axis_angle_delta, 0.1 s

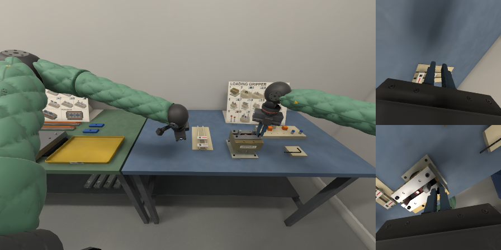R 701 -219 140, 0 0 -100, -18 -98 0, 8. L 627 173 114, 49 11 -87, 79 38 49, 15. Base. Camera 148 19 538, 79 19 -58, 23 -97 0

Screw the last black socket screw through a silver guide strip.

right position: 0.0 -0.1 -1.1; gripper: 0.0
left position: 0.0 0.0 0.0
base: 0.0 0.0 0.0
